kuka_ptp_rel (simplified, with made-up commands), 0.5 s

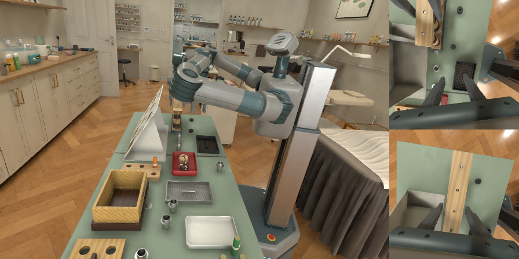R joints 110 21 -100 97 -72 85 -32, 590 -48 150, 0 0 -100, -97 -26 0, 70. L joints 104 32 -80 126 110 -97 36, 437 104 186, 0 0 -100, -87 -50 0, 56. Torso joints 538. Base. Camera 276 1200 580, 14 -90 -42, -98 -19 9

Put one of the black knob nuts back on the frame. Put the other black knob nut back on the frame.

R: PTP_REL {A1 3.49, A2 3.52, A3 2.82, A4 1.91, A5 3.31, A6 4.21, A7 -7.64}
L: PTP_REL {A1 -1.59, A2 -5.70, A3 -5.84, A4 -2.00, A5 -5.17, A6 5.12, A7 26.93}
L: GRIP(45.3)
SET_torso({t1 -0.9})
